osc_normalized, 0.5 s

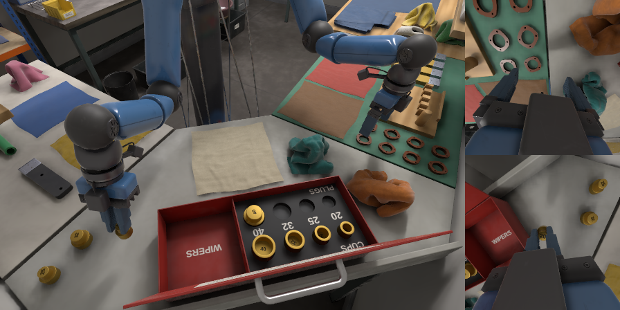R 455 -619 135, 23 -26 -94, -75 -67 0, 18. L 630 100 106, 0 0 -100, 0 -100 0, 94. Base. Camera 782 -570 625, -50 40 -77, 64 77 -2

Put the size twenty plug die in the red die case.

[0.330, 0.596, 0.088, -0.002, 0.002, 0.234, 0.97, 0.000, 0.000, 0.000, 0.000, 0.000, 0.000, -1.00, 0.000, 0.000, 0.000]
